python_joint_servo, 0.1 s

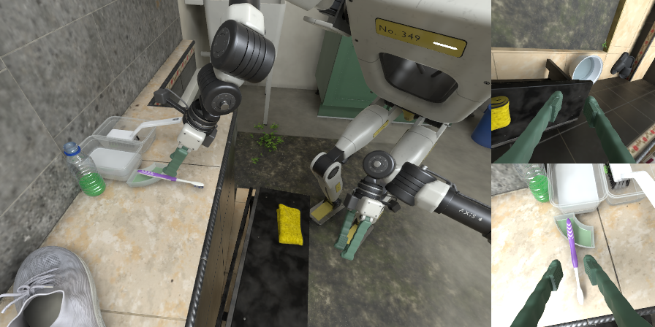R joints 151 4 -131 76 -71 3 28, 770 -224 755, 33 -37 -87, -74 -67 0, 36. L joints 75 31 -86 122 -2 -105 36, 495 165 556, 57 23 -79, 55 60 58, 36. Torso joints 203. Camera 933 228 1200, -48 -53 -70, -77 64 3
right.servo_j([2.636, 0.062, -2.286, 1.331, -1.235, 0.047, 0.486])
right.gripper.move(0.036)
left.servo_j([1.302, 0.542, -1.497, 2.137, -0.028, -1.829, 0.631])
left.gripper.move(0.036)
torso.move(0.203)

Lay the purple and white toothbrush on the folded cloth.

left.servo_j([1.303, 0.553, -1.496, 2.142, -0.030, -1.827, 0.631])
